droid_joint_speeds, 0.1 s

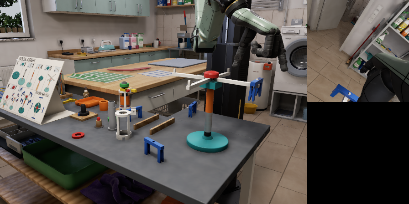R joints -61 26 101 31 -100 -42, 256 552 300, -1 3 -100, -43 90 3, 83, tips 20 -13 147, 19 125 148, 8 53 90, -13 48 79. Torso joints 787. Base. Camera 854 1073 402, -41 -86 -28, -90 43 0

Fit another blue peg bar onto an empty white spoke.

[0.15, 0.02, -0.02, 0.05, -0.05, -0.07, 0.39, 0.000, 0.034, 0.000, 0.000, -0.031, 0.002, 0.000, 0.000, 0.000, 0.000, 0.000, 0.000, 0.000, 0.000, 0.000, 0.00]
